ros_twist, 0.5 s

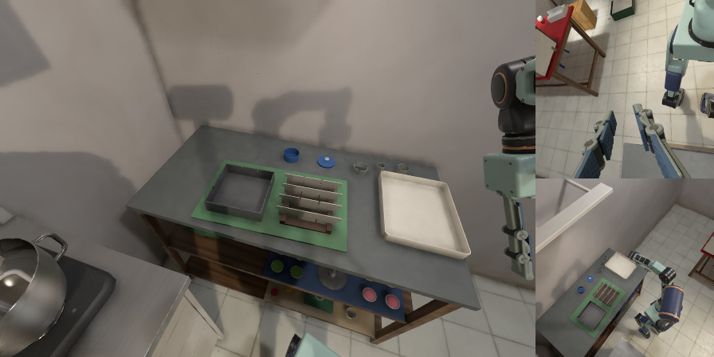R 349 -99 340, -37 -50 -78, -55 80 -25, 31. Base. Head 33 46. Camera -13 179 684, 58 38 -72, 55 -84 0

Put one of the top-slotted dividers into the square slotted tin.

twist: {linear: {x: 0.090, y: 0.146, z: -0.042}, angular: {x: 0.23, y: -0.22, z: -0.66}}
gripper: {position: 0.031}
cmd_vel: {linear: {x: 0.000, y: 0.000}, angular: {z: 0.000}}
head: {pan: 0.00, tilt: 0.00}
